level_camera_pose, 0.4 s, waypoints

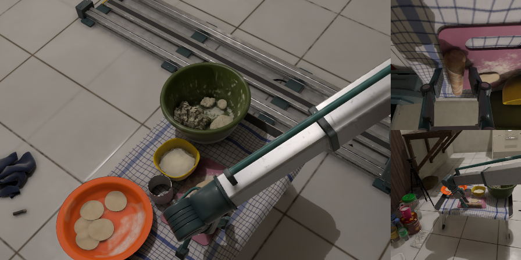R -13 1140 517, 27 87 42, -84 0 54, 44. Camera 1448, -5 82 56, 100 6 0
R497785379527587542416500554044

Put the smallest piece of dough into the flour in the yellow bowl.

R496766386525588539416500554044
